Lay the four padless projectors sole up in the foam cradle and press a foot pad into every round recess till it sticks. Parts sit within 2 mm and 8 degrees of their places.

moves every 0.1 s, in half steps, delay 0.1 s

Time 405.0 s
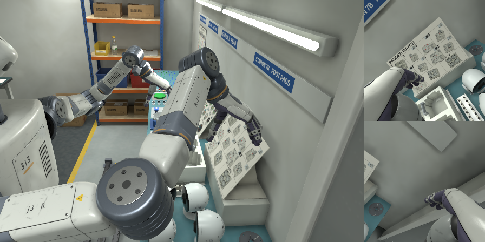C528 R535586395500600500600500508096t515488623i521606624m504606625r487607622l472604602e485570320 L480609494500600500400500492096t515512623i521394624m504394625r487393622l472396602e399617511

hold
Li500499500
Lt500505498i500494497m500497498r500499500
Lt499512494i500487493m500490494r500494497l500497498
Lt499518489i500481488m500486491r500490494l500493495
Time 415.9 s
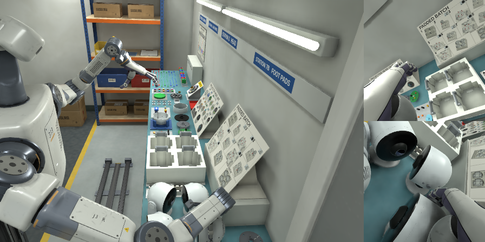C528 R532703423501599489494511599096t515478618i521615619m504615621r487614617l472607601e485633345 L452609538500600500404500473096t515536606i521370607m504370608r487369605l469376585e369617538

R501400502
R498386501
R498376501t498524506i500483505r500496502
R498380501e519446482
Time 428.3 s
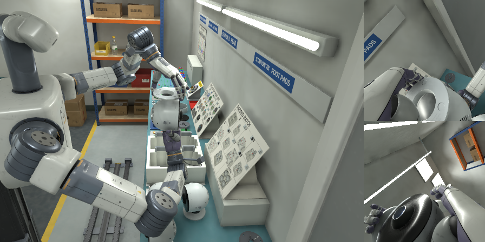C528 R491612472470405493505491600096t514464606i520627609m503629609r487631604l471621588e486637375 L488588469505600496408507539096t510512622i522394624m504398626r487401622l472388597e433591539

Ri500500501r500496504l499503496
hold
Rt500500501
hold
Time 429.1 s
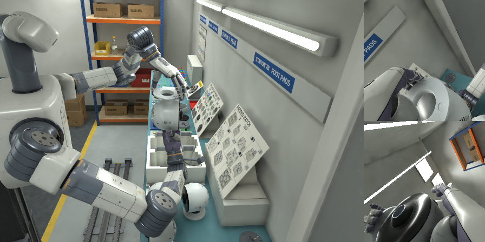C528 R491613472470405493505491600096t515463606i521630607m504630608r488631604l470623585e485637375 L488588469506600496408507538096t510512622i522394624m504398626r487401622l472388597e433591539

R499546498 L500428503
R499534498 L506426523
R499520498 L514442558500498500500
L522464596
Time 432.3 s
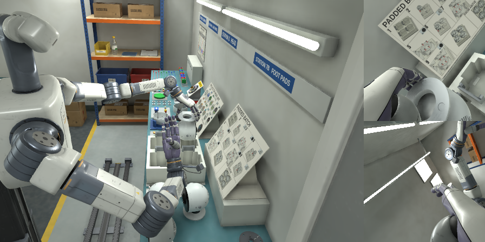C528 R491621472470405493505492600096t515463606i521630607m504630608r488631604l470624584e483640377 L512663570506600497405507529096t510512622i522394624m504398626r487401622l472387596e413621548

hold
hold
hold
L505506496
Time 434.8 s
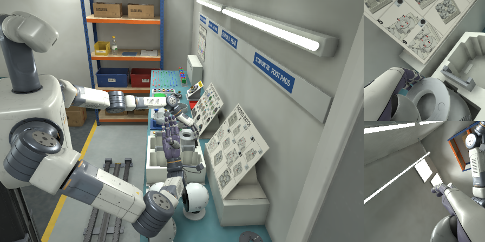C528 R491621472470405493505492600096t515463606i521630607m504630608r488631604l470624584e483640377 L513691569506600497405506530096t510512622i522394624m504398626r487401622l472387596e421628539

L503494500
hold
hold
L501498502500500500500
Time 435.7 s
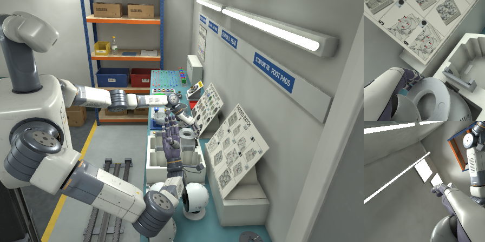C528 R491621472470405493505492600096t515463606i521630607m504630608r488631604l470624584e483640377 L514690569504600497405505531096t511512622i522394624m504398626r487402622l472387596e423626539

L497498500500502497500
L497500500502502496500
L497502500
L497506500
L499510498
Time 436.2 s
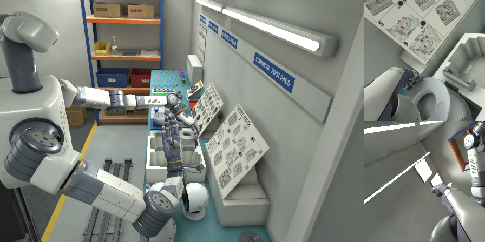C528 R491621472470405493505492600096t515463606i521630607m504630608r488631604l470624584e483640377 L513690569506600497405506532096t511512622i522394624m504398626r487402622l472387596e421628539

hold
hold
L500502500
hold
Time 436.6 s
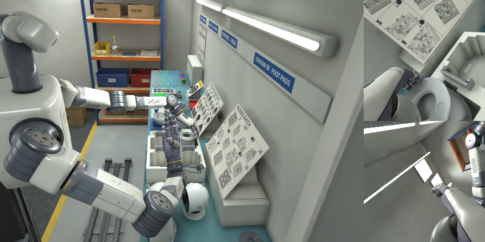C528 R491621472470405493505491600096t515463606i521630607m504630608r488631604l470624584e483640377 L513691569506600497405506532096t511512622i522394624m504398626r487402622l472387596e421628539

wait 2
L500502500t499494502i500502501m500499500r500502500
Lt500499500i500500501m500500501r500500501l500499500
Lt500502499i500498499m500498500r500498500l500498498
Lt500503497i500497497m500497499r500496500l500496496
Lt501507497i500494497m500492496r500490498l500496496
Lt501507497i500491494m500489495r500486495l500499500
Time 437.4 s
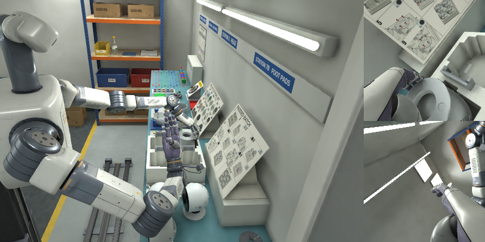C528 R491621472470405493505491600096t515463606i521630607m504630608r488631604l470624584e483640377 L513691569506600498405507532096t511515620i522392623m504396626r487400622l472385594e421628539

L500500500t503504499i500495497r500488495l500504503
Lt503501500l500504504
Lm500499499
Li499500500
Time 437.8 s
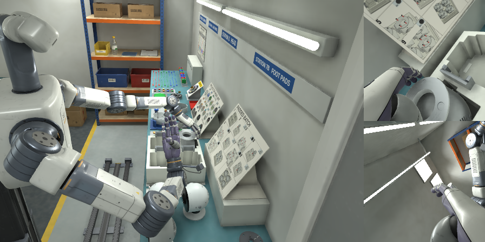C528 R491621472470405493505491600096t515463606i521630607m504630608r488631604l470624584e483640377 L513692569506600498405506532096t513521618i522385619m504385621r487385617l472386595e421628539

Lt501500500
hold
hold
L494498499502496499500t500502499i500498499m500498499r500498498l500499499
L489496496504494499500
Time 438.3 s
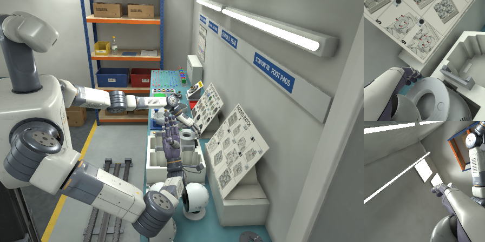C528 R491621472470405493505491600096t515463606i521630607m504630608r488631604l470624584e483640377 L513692569506600498405506532096t515521618i521385619m504385620r487385617l472387596e421628539

L486498496504494499500m500498499
hold
hold
hold
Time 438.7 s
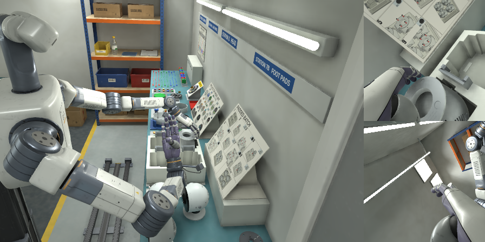C528 R490621472470405493505492600096t515463606i521630607m504630608r488631604l470624584e483640377 L511691568507600500404506529096t515523617i521383618m504383619r487383615l472388597e415631541

hold
hold
Lt491498501i501506504m500508504r500510504
Lt492488505r500512504
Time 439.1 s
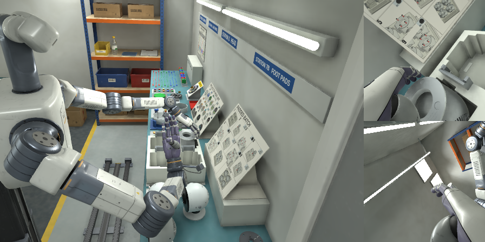C528 R491621472470405493505491600096t515463606i521630607m504630608r488631604l470624584e483640377 L512691568507600500404506529096t515523617i521383618m504383619r487383615l472388597e415631541

Li500507504m500509504r500511504
Lt500486504i499511504m500510503r500510503
Lt502489503i499513504m501510503r500509503
Li500513504m501511502r500509503
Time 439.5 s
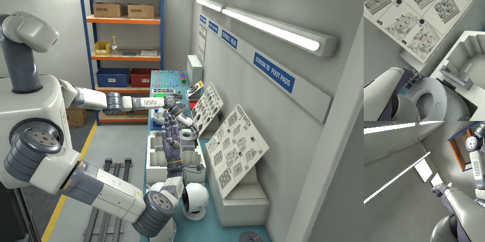C528 R491621472470405493505491600096t515463606i521630607m504630608r488631604l470624584e483640377 L512691568507600500404507529096t508511622i521392623m504393624r487396620l472388596e415631541

Lt502492502i500513503m501512502r501510502
Li500513503m501513501r501510502
Li499513503m501513501r501508501
Li499513503m501513501r501506501
Lt500489503i498512503
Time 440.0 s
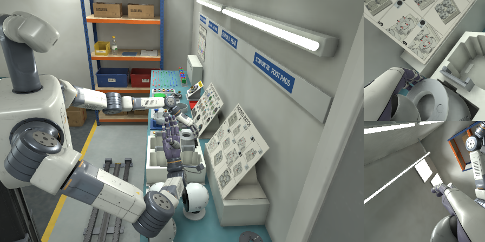C528 R491621472470405493505492600096t515463606i521630607m504630608r488631604l470624584e483640377 L513691568508600500405508529096t509513622i522396624m504396625r487400621l472387596e415631541

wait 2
L494496502
L494486502
L495480504501498504500
L498480504501498504500
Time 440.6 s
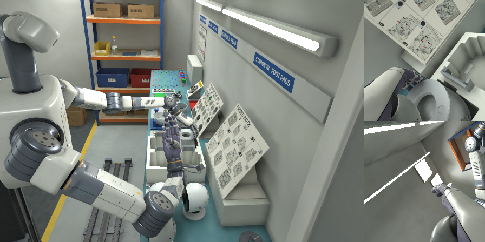C528 R491621472470405493505492600096t515463606i521630607m504630608r488631604l470624584e483640377 L512690568508600500405507529096t509515621i521398625m505398626r488401622l472387596e415631542

L500490503
L500500500
L500504500
hold
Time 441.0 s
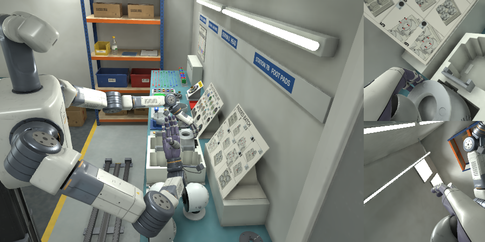C528 R491621472470405493505491600096t515463606i521630607m504630608r488631604l470624584e483640377 L512689568506600500404506529096t509516621i521399625m505399626r488402622l472387596e415630542

Li499502500m499498499
Li499503500m498497498
Lm497496498
Lt500488503i499507502m498499499r501506501
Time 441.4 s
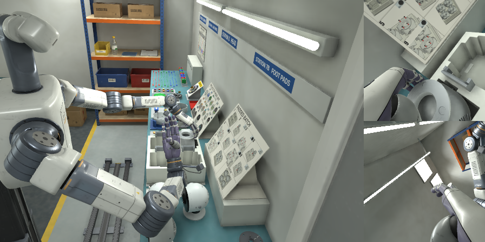C528 R491621472470405493505492600096t515463606i521630607m504630608r488631604l470624584e483640377 L512689568506600500404505528096t509514621i521397624m504396625r487401622l472387596e416630542

L502496499500500503500i499510503m500501501
L503496497499500506500i499509503m501502501
L504498499
L503498500499498506500
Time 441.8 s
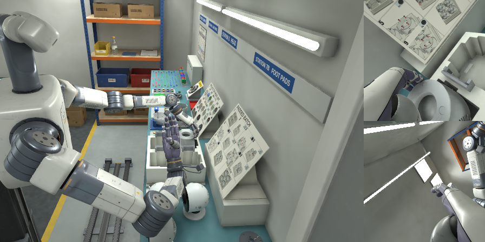C528 R491621472470405493505492600096t515463606i521630607m504630608r488631604l470624584e483640377 L512689568503600499404503528096t509514621i521397625m503396625r487401622l472387596e417629541

L503498500
L503496497499500506500
L502500499499500506500
L503498500499500506500
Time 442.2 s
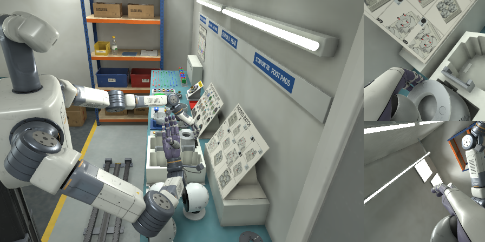C528 R491621472470405493505492600096t515463606i521630607m504630608r488631604l470624584e483640377 L513689568500600499404501528096t510514621i521397625m503396625r487401622l472387596e420628540

L503498500
L503500497498500504500
L502504499499500506500
L502506499
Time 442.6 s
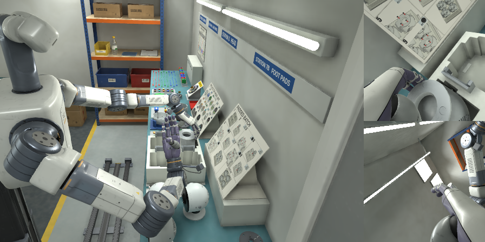C528 R491621472470405493505491600096t515463606i521630607m504630608r488631604l470624584e483640377 L513689568498600498404498528096t510514621i521397625m503396625r487401622l472387596e423626539

hold
hold
hold
L498496501
L498488501500500500500
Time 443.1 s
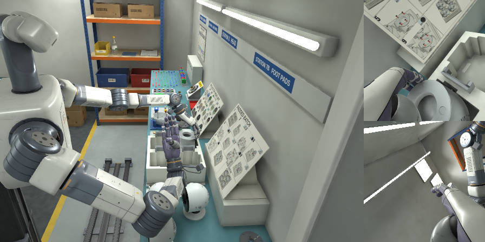C528 R491621472470405493505491600096t515463606i521630607m504630608r488631604l470624584e483640377 L514689568497600498404497528096t510514621i521397625m503396625r487401622l472387596e425625538

L498482501502500496500
L496480498502500493500
L496490498
L497502500
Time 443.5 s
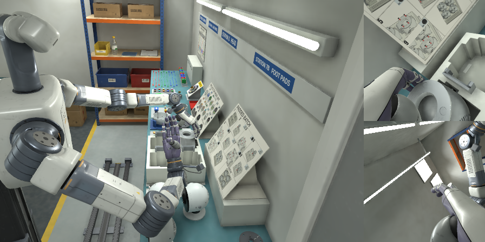C528 R491621472470405493505492600096t515463606i521630607m504630608r488631604l470624584e483640377 L513687568498600499404499528096t510514621i521397625m503396625r487402622l472387596e421626540

hold
L502502499
hold
L499496498502500499500
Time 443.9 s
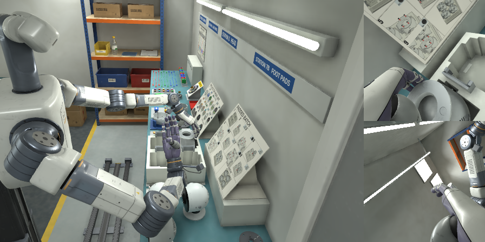C528 R491621472470405493505492600096t515463606i521630607m504630608r488631604l470624584e483640377 L513688568499600499404500528096t510514621i521397625m503396625r487402622l472387596e420627540

hold
hold
hold
L503498500501500502500e503490503
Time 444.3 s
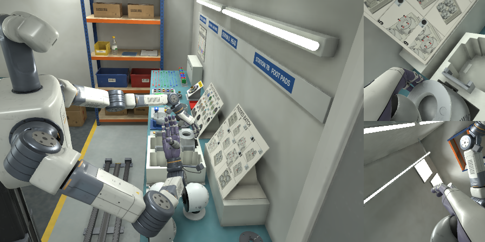C528 R491621472470405493505492600096t515463606i521630607m504630608r488631604l470624584e483640377 L513688568500600500404500528096t510514621i521397625m503396625r487402622l472387596e420627540

L502498499504500502500
hold
L499500498504500499500
L500506500503500500500
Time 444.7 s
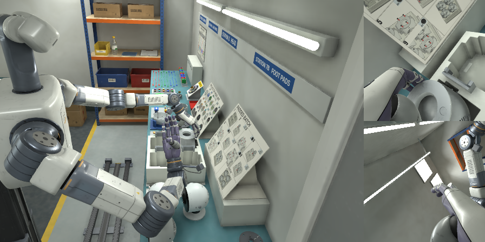C528 R491621472470405493505492600096t515463606i521630607m504630608r488631604l470624584e483640377 L513688568499600501404499528096t510514621i521397625m503396625r487402622l472387596e420626541

L500510500
L502508499
L502502499
hold
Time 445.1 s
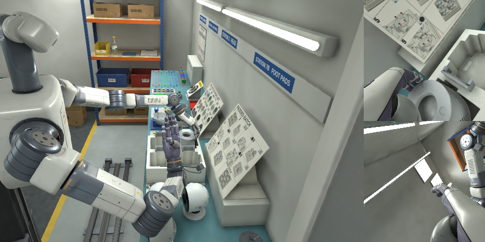C528 R491621472470405493505492600096t515463606i521630607m504630608r488631604l470624584e483640377 L513689568499600502404498528096t510514621i521397625m503396625r487402622l472387596e420627540

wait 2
L500502500t500494502i500501500r500503500
Lt500499500i500500501r500499500l500499500
Lt500502500i500498500m500498500r500498500l500498498
Lt500503499i500497499m500495499r500496500l500496497
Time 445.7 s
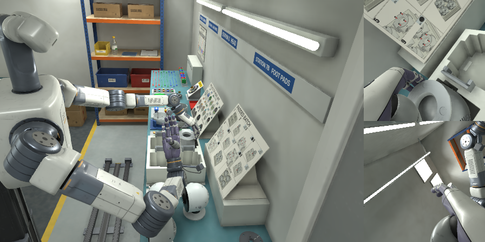C528 R491621472470405493505491600096t515463606i521630607m504630608r488631604l470624584e483640377 L513689568499600502404498528096t510515621i521396625m503396625r487401622l472387596e420627540

Lt501507497i500490495m500490496r500489498l500493493
Lt503510494i500489493m501490495r500486495l500496497
Lt504505496i500492495l500502502
Lt504501499i500497498r500494496l500504504
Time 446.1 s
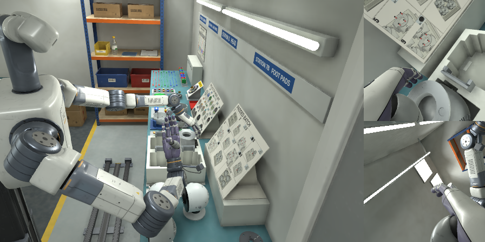C528 R491621472470405493505492600096t515463606i521630607m504630608r488631604l470624584e483640377 L513689568499600502404498528096t512524617i521387620m503386621r487389619l472382591e420627540

Lt502497501
Lt501497501l500503502
hold
hold
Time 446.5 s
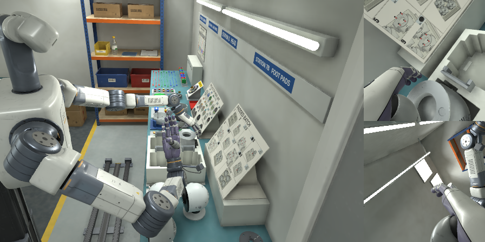C528 R491621472470405493505491600096t515463606i521630607m504630608r488631604l470624584e483640377 L513689568499600502404498528096t514522618i521385619m504384620r487385616l472387596e420627540

hold
Lt501500500
Ll500500501
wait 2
R504494505502498512500 L500482500
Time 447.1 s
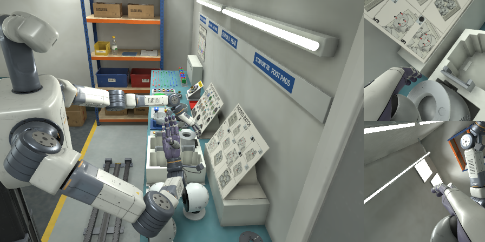C528 R491621472470405493505491600096t515463606i521630607m504630608r488631604l470624584e483640377 L513689568499600502404498528096t515521618i521385619m504384620r487385616l472387596e420627540

R508486509503496523500 L500460500
R510478515505496537500 L499432498
R512476518504496546500 L495416494500502500500
R517478520503494551500 L486402483
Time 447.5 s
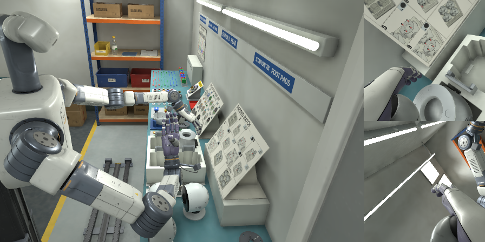C528 R493618474486401491504490599096t515463606i521630607m504630608r488631604l470624584e482642378 L513681568499600503404498528096t515521618i521385619m504384620r487385616l472388597e418625543

R518480519505492553500 L479398471
R520486518505492553500 L469400456497502500500
R521492516503490551500 L464404447497504500500
R524498517502490553500 L459406441e451476532
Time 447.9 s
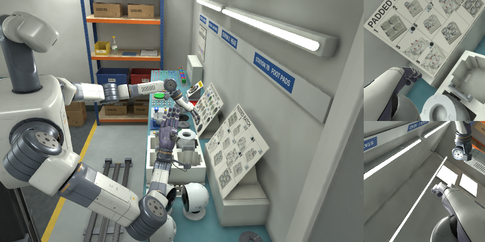C528 R498615477521403488503488599096t515463606i521630607m504630608r488631604l470624584e478647379 L509662562499600503404498529096t515521618i521385619m504384620r487385616l472388597e410622549

R521502516502488553500 L459406441498504501500e459470529
R520508518502488553500 L459404441497504500500
R520514518501488551500 L459406441497506500500
R520518518501488551500 L459406441
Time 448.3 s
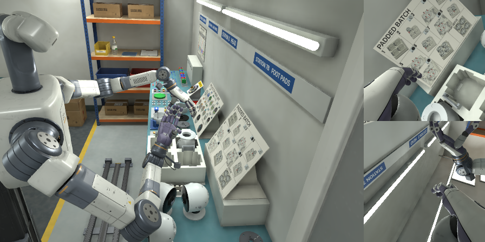C528 R503616480553416489500487599096t515463606i521630607m504630608r488631604l470624584e474651380 L501644550500600502405499531096t515521618i521385619m504384620r487385616l472388597e401617555

R517524520501488551500e481518505 L459404441498504501500
R514528520501488551500e482516507 L459404441498504501500
R512532521498488551500 L459406441498504501500
R509536521498488551500 L460406439497504500500
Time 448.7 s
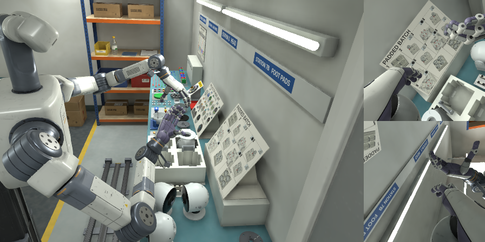C528 R507621484576435493497486599096t515463606i521630607m504630608r488631604l470624584e470655381 L494628541500600502406499534096t515521618i521385619m504384620r487385616l472388597e398612558

R507540521498488551500 L460406442497504500500
R505544519498488551500 L460406442
R502548519496488552500 L460404442498504501500
R501550517493488552500e495502504 L459406441498504501500
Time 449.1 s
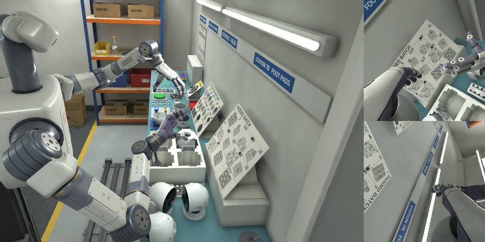C528 R510631489595468502494487599096t515463606i521630607m504630608r488631604l470624584e466658382 L485608528500600501407500536096t515521618i521385619m504384620r487385616l472388597e399606559

R498554517493488552500e501498504 L459408441498504501500
R498556517491490552500 L459406441498504501500
R497560515491490552500 L461410444498504501500
R496562511488490551500 L468424451497504500500
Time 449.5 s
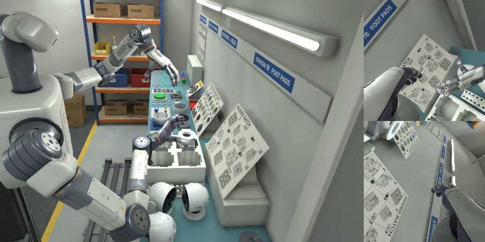C528 R510642492600502509491489599096t515463606i521630607m504630608r488631604l470624584e465658383 L477590517500600500408500538096t515521618i521385619m504384620r487385616l472388597e403598558

R497566505488492551500 L475444463
R498568501485494551500 L486468480
R500568500482494551500
R503568495481494549500
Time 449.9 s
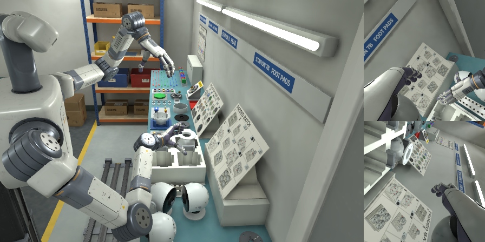C528 R509656493593535513489494599096t515463606i521630607m504630608r488631604l470624584e467657384 L473580510500600500408501540096t515521618i521385619m504384620r487385616l472388597e408592557

R504568489481496549500
R508568481478498549500
R509564477478498549500
R514560470477498547500
